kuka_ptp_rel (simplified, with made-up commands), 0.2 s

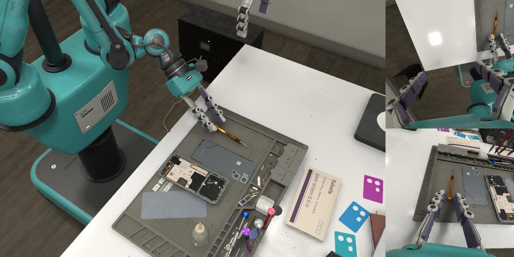R joints -45 33 163 -43 61 -117, 499 73 26, 76 -9 -64, -11 -99 0, 26. L joints 14 8 107 0 90 -14, 482 289 201, 0 0 -100, 0 -100 0, 116. Torso joints 12. Camera 761 -432 704, -34 52 -78, 84 54 -1

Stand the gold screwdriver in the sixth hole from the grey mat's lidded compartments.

R: PTP_REL {A1 0.01, A2 0.51, A3 0.46, A4 0.01, A5 -0.01, A6 -0.01}
